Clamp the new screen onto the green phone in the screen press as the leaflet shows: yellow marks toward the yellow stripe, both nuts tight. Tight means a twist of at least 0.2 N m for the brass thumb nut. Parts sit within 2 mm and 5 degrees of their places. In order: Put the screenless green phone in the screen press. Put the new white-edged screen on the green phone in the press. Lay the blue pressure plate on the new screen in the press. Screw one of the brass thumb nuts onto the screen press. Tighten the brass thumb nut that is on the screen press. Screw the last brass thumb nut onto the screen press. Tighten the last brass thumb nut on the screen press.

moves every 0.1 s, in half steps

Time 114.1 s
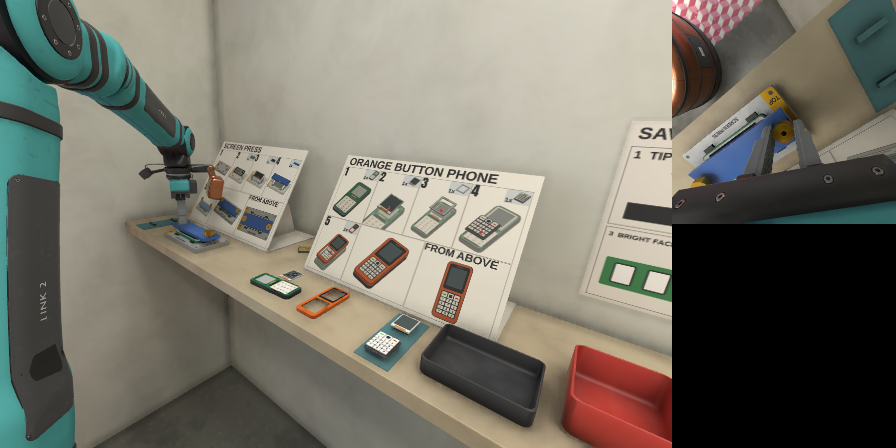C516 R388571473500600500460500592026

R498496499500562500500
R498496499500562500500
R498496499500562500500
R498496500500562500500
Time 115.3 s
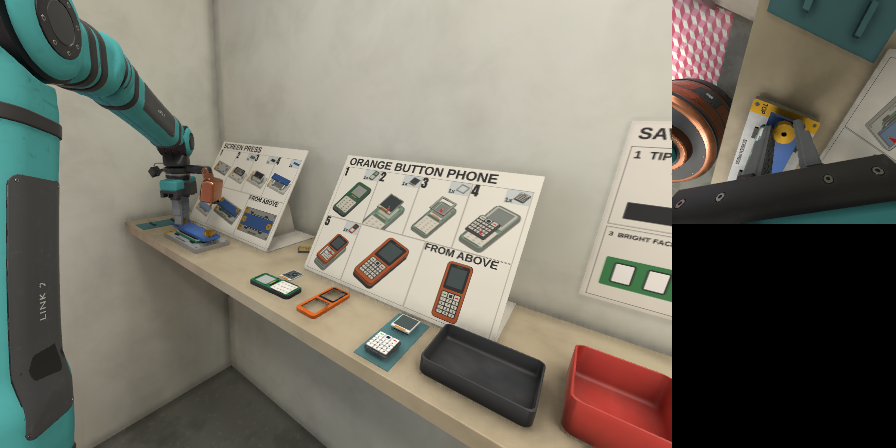C516 R388571473500600500508500600027

hold
hold
R502496498
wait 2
R500482498
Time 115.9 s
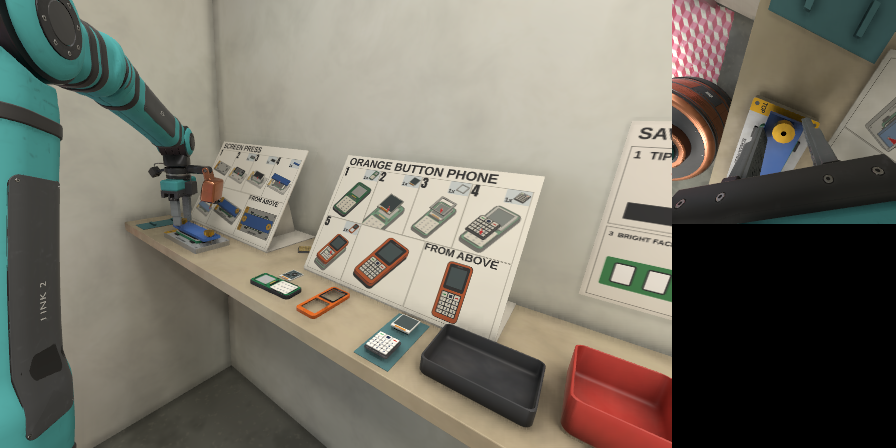C516 R388571473500600500506500600046

R502464496502498498500
R507434484501480490500
R512412471503458478500
R519398453507430462500
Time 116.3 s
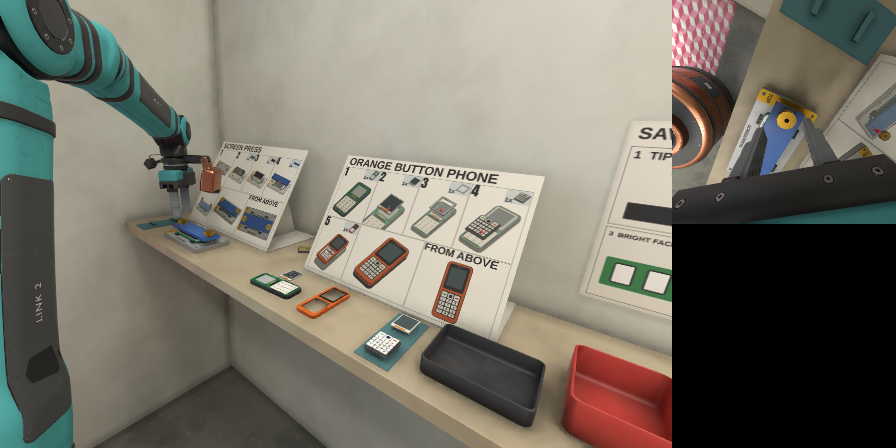C516 R389562471506600501496500600046

R522396445512412452500
R521410447518412452500
R518428455519422460500
R512454470516444472500
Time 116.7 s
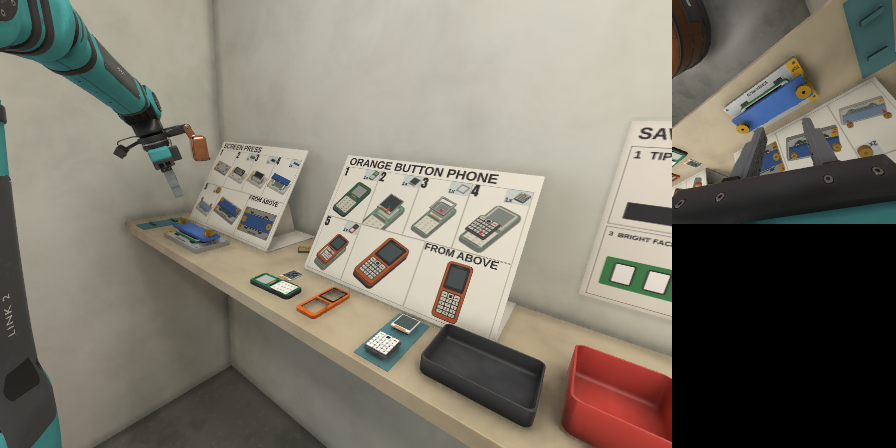C516 R392546463528594518447499585046

R507470481512464481500
R503486490507482490500
hold
hold
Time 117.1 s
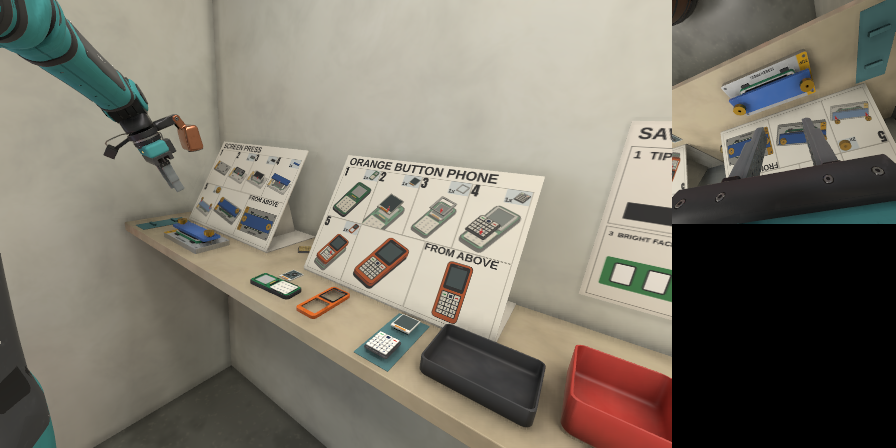C516 R393543460532590528434500575046

hold
hold
hold
hold
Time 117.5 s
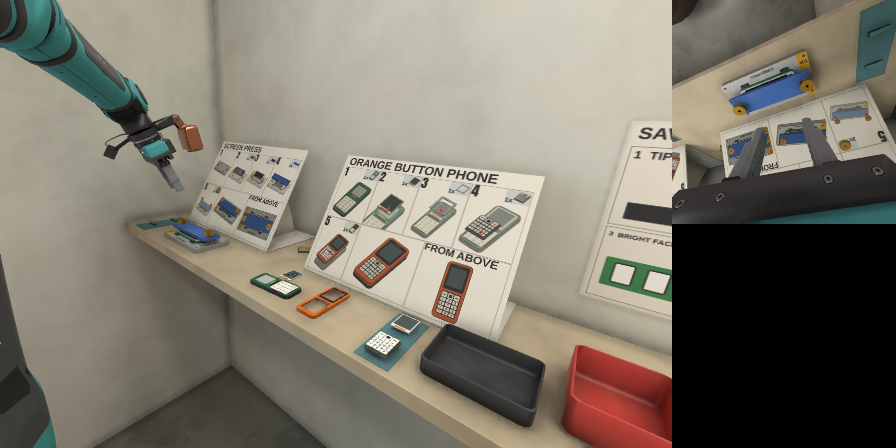C516 R393543460532590528434500575046

hold
hold
hold
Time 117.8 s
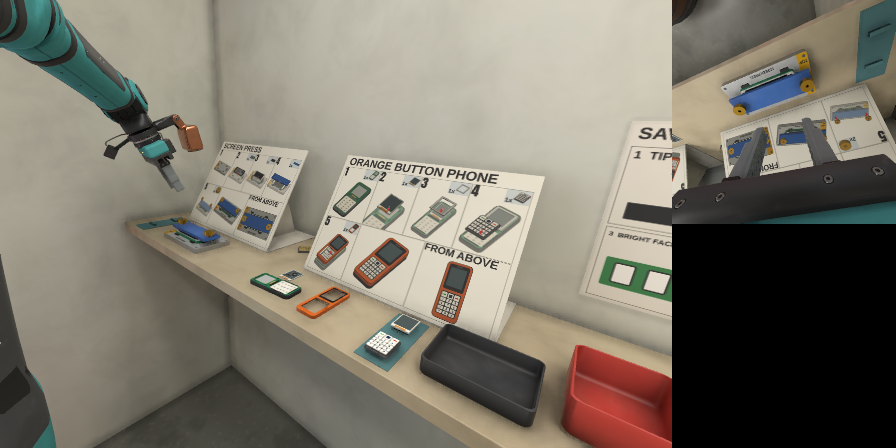C516 R393543460532590528434500575046

hold
hold
hold
hold
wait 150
done
